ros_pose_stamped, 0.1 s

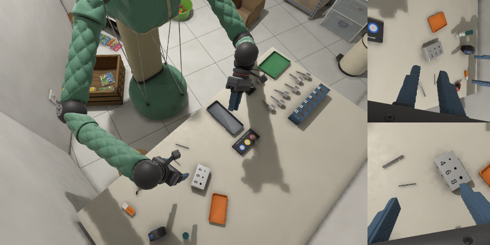R 849 -425 178, 2 50 -87, 96 22 15, 86. L 812 -105 255, 47 -57 -67, -10 -79 60, 26. Camera 1011 -533 1021, -32 27 -91, 62 78 1
right_pose: {position: {x: 0.8493, y: -0.4252, z: 0.1776}, orientation: {x: -0.589, y: -0.766, z: -0.211, w: 0.147}}
right_gripper: {position: 0.0860}
left_pose: {position: {x: 0.8118, y: -0.1052, z: 0.2549}, orientation: {x: 0.914, y: 0.030, z: 0.249, w: 0.319}}
left_gripper: {position: 0.0257}

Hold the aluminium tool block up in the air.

right_pose: {position: {x: 0.8713, y: -0.4070, z: 0.1608}, orientation: {x: -0.568, y: -0.792, z: -0.175, w: 0.139}}
left_pose: {position: {x: 0.7976, y: -0.1396, z: 0.2298}, orientation: {x: 0.932, y: 0.040, z: 0.270, w: 0.239}}
